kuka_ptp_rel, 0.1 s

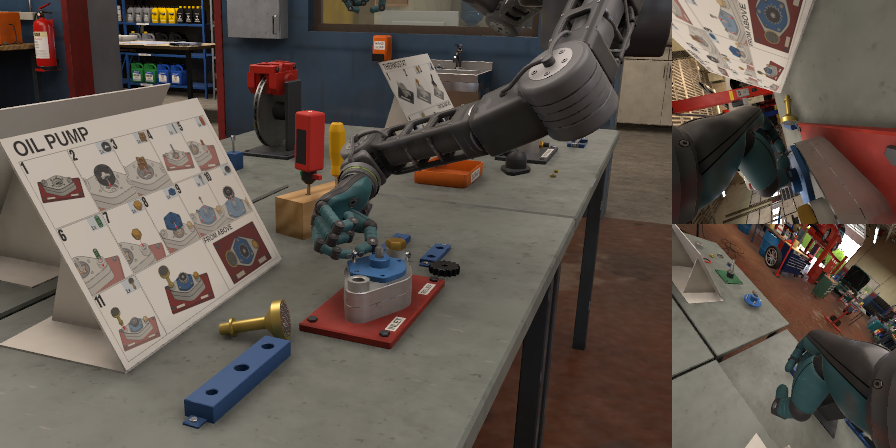R joints -1 72 28 126 72 -89 25, 441 -417 388, 1 -1 -100, 100 2 1, 13, tips 17 27 107, 17 67 108, 6 43 74, -10 41 66. L joints 30 55 -64 99 -4 -109 48, 425 492 74, -42 78 -46, -88 -48 0, 0, tips 17 -35 106, 18 -57 108, 7 -44 69, -10 -41 61. Torso joints 430. Base. Camera 397 1468 417, 6 -96 -29, -100 -6 1

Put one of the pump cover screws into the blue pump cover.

R: PTP_REL {A1 -0.06, A2 -0.08, A3 0.06, A4 0.08, A5 -0.03, A6 -0.06, A7 0.02}
L: PTP_REL {A1 0.04, A2 -0.29, A3 -0.33, A4 -0.37, A5 -0.54, A6 -0.32, A7 -0.15}
L: GRIP(0.3)
